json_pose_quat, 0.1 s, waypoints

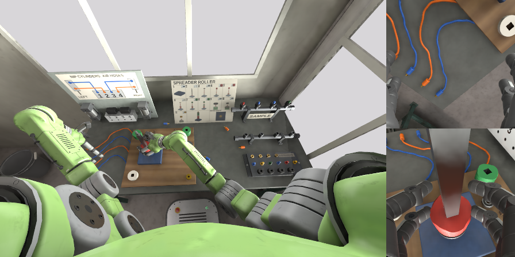R 446 243 150, 26 79 -56, 95 -31 0, 42, tips 19 -29 147, 18 29 146, -18 32 147, -18 -32 147. L 407 471 222, 4 -5 -100, -75 -66 0, 126, tips 18 74 147, 18 -74 147, -18 -74 147, -18 74 147. Base. Camera 102 -3 839, 53 -4 -85, -7 -100 0
{"right": {"position": [0.446, 0.243, 0.150], "rotation": [0.275, -0.716, -0.519, -0.379], "gripper": 0.042, "thumb": [0.019, -0.029, 0.147], "index": [0.018, 0.029, 0.146], "middle": [-0.018, 0.032, 0.147], "ring": [-0.018, -0.032, 0.147]}, "left": {"position": [0.407, 0.471, 0.222], "rotation": [0.013, 0.910, -0.413, 0.029], "gripper": 0.126, "thumb": [0.018, 0.074, 0.147], "index": [0.018, -0.074, 0.147], "middle": [-0.018, -0.074, 0.147], "ring": [-0.018, 0.074, 0.147]}, "base": [0.000, 0.000, 0.000]}

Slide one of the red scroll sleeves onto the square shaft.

{"right": {"position": [0.446, 0.243, 0.133], "rotation": [0.277, -0.714, -0.520, -0.378], "index": [0.018, 0.029, 0.147], "middle": [-0.018, -0.002, 0.135], "ring": [-0.018, 0.004, 0.134]}, "left": {"position": [0.406, 0.471, 0.222]}}
